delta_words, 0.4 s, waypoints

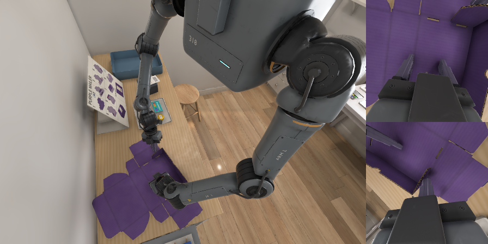R -105 875 428, 12 94 -33, -96 19 20, 0. L -85 910 272, -29 88 38, 80 0 60, 66. Base. Camera 930, 5 81 58, 100 -6 0

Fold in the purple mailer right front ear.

R right 43 down 5 near 27 tipaway 3 cw 14 tipright 7 L right 5 down 10 away 3 tipaway 0
